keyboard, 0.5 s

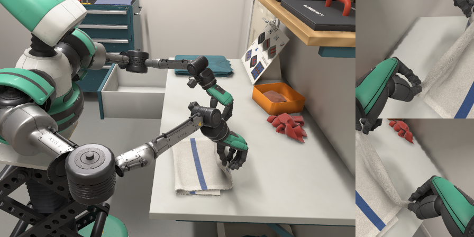R 167 604 759, -1 100 1, 90 1 43, 0, tips 17 38 124, 22 53 127, 3 48 126, -12 47 121, -28 49 109. L 172 602 1004, 1 100 0, -91 1 41, 0, tips 16 -36 124, 21 -51 126, 9 -51 125, -13 -47 122, -27 -49 109. Base. Camera 1520, 1 51 86, 100 -2 0

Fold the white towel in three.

R> d1 f1 L> d1 f1
